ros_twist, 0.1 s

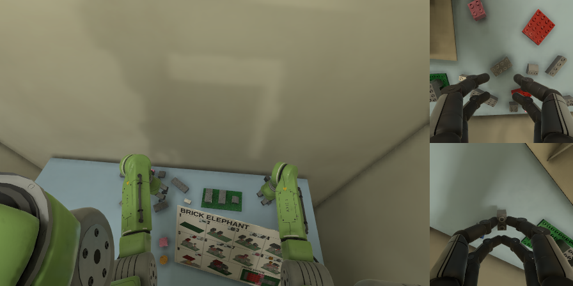R 449 -161 79, 5 4 -100, -63 77 -1, 9, tips 18 -11 146, 18 14 147, -18 4 145, -18 -5 145. L 357 315 127, 0 0 -100, 1 100 0, 39, tips 18 28 147, 18 -28 146, -18 -27 147, -18 28 146. Base. Camera 104 13 932, 57 10 -81, 17 -99 0

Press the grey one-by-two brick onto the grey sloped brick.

right_twist: {linear: {x: -0.001, y: 0.148, z: 0.002}, angular: {x: 0.01, y: -0.02, z: -0.73}}
right_gripper: {position: 0.000}
right_thumb: {thumb_x: 0.000, thumb_y: 0.000, thumb_z: 0.000}
right_index: {index_x: 0.000, index_y: 0.000, index_z: 0.000}
right_middle: {middle_x: 0.000, middle_y: 0.000, middle_z: 0.000}
right_ring: {ring_x: 0.000, ring_y: 0.000, ring_z: 0.000}
left_twist: {linear: {x: 0.000, y: 0.000, z: 0.000}, angular: {x: 0.00, y: 0.00, z: 0.00}}
left_gripper: {position: 0.039}
left_thumb: {thumb_x: 0.000, thumb_y: 0.000, thumb_z: 0.000}
left_index: {index_x: 0.000, index_y: 0.000, index_z: 0.000}
left_middle: {middle_x: 0.000, middle_y: 0.000, middle_z: 0.000}
left_ring: {ring_x: 0.000, ring_y: 0.000, ring_z: 0.000}
cmd_vel: {linear: {x: 0.000, y: 0.000}, angular: {z: 0.00}}
